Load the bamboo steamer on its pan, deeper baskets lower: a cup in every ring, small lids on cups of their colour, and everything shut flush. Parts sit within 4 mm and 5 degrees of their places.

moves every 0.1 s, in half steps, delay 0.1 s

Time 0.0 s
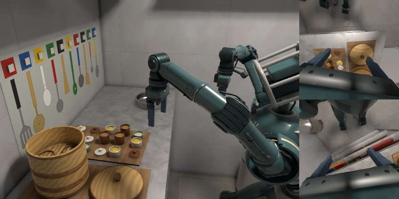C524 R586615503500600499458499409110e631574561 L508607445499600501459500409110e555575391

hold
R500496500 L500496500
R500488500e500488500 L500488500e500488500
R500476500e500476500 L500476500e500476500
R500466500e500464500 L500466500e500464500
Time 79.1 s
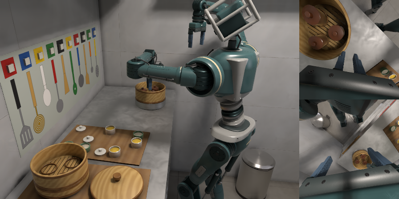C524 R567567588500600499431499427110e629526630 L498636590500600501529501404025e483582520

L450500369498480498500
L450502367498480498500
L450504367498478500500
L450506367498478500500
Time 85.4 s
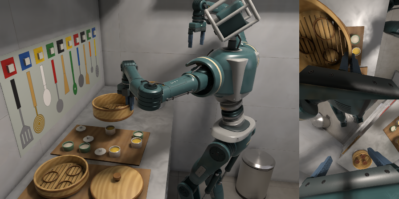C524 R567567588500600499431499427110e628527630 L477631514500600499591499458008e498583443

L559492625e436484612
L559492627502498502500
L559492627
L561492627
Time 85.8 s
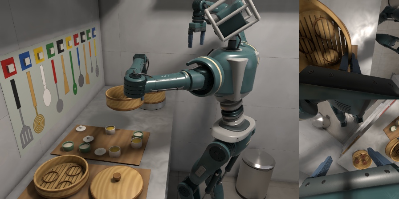C524 R567568588500600499431499427110e628527630 L489629540500600499591499459008e483581466

L559494625
L559494625e492488638
L559494627e506486637
L559494627e521486639
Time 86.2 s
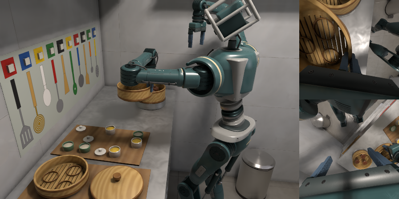C524 R567567588500600499431499427110e628526630 L502628567501600499591499459008e478580496

L559496627
L559494627
L558498623
L553498616
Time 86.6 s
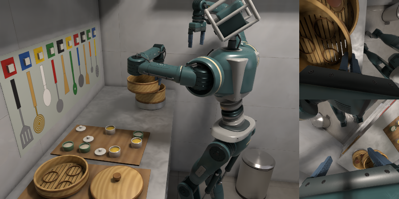C524 R567567588500600499431499427110e628527630 L513627590501600498591499459008e485578525

L540498590
L526498560
L510498529
L500498510
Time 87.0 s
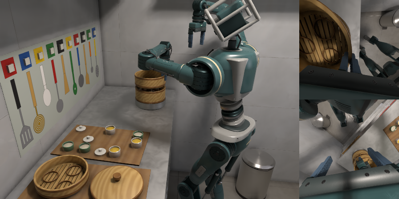C524 R567567589500600499431499427110e628527630 L525627612501600499591499459008e496578543

L496498501502500502500
hold
hold
hold
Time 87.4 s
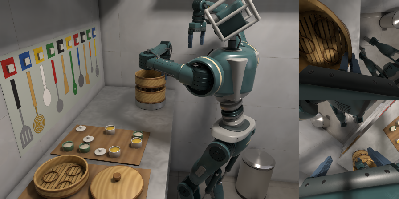C524 R567567588500600499431499427110e628527630 L525627613501600500591499459008e497578544

L499512496501500504500
L499524494
L501528494501500504500
L502522498
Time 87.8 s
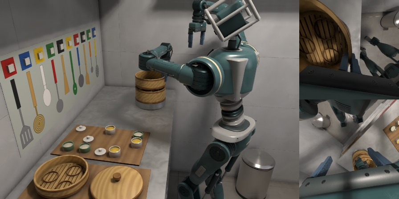C524 R567567588500600499431499427110e628527630 L524630613500600500591500459008e496579543

L500518500
L500514500
L500508500
hold
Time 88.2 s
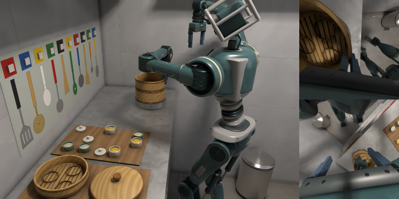C524 R567567588500600499431499427110e628527630 L525634612499600500591501459008e496581543

hold
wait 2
L500502500500500500512
hold
hold
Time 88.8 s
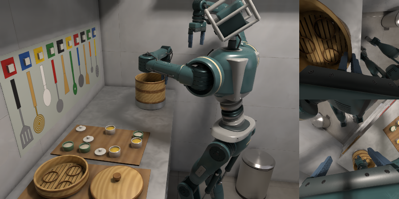C524 R567567588500600499431499427110e628527630 L525634612499600500591501459012e496581543

hold
L500486500
L500462500
L495440493500500500540
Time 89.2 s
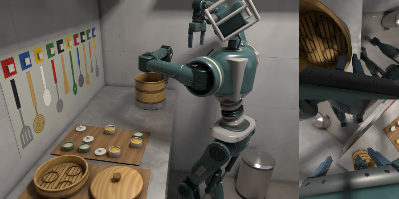C524 R567567588500600499431499427110e628527630 L525633612499600500591501459020e496581543

L487432476500500500540
L473444444500506500540
L454470409498516500539
L443496383496526501500
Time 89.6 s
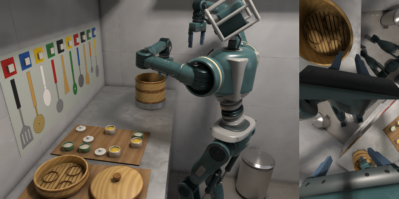C524 R567567588500600499431499427110e629527630 L521621604499600500590501456042e493575538

L439512373494532501500
L439522371494534503500
L439528373494534503500
L439532373494536503500
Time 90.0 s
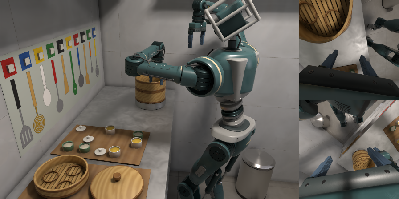C524 R567567588500600499431499427110e629527630 L508623579497600498578502437068e481576514

L439534373494536503500e490516361
L439536375494534503500e502516361
Re500498498 L442538377494534503500e516516362
L442540377494534503500
